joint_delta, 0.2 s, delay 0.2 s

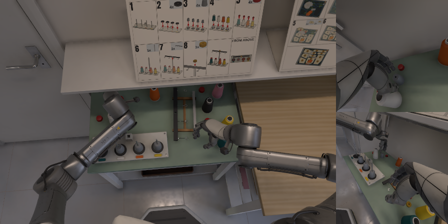R joints 28 65 -71 127 25 -35 62, 454 -160 903, -17 30 -94, 87 49 0, 37, tips 14 24 134, 25 77 135, 7 77 135, -11 44 71. L joints 31 23 -49 79 3 -72 79, 689 185 815, 1 -3 -100, -91 -42 0, 41, tips 14 -22 134, 25 -79 135, 7 -80 135, -11 -43 71. Torso joints 849. Base. Camera 151 -5 1884, 41 -3 -91, -8 -100 0

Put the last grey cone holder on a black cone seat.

R500500500501500499501500t500500500i500500500m500500500r500500500 L517477503442486486526499t500500500i500500500m500500500r500500500 B500500500
